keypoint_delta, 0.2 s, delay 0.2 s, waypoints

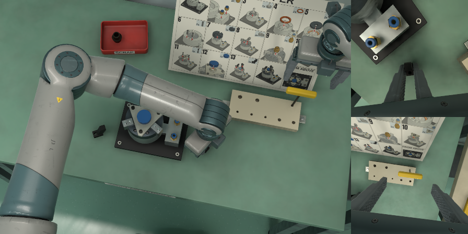R 345 1116 477, 0 100 0, 98 0 -19, 105. L 92 1314 357, -1 100 0, 67 0 74, 18. Base. Camera 1328, 1 95 32, 100 -1 0

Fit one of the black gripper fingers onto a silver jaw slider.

R500500500500500499500500500 L497427501489500488513500514 B500500500
